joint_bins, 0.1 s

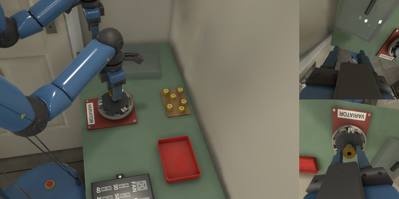R joints -37 15 85 0 -100 -152, 436 56 112, 0 0 -100, -16 99 0, 43. L joints 18 4 109 0 -112 -18, 430 330 162, 0 0 -100, 0 -100 0, 60. Torso joints 845. Base. Camera 295 -640 908, 24 60 -76, 94 -33 3

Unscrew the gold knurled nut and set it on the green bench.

128 128 128 128 128 167 115 128 128 128 128 128 128 163 128 128 128 128
